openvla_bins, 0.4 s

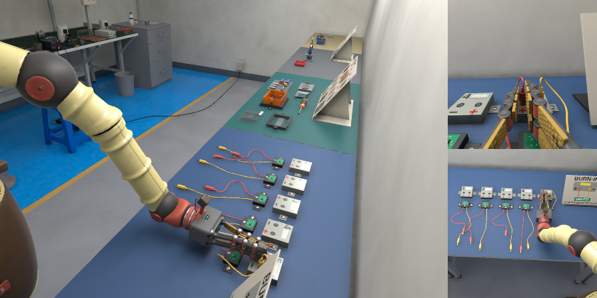R 90 247 758, 91 32 -25, -38 43 -82, 11. Base. Camera 639, 5 -86 -50

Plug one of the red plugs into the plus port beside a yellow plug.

132 123 125 126 130 125 50 128 128 128
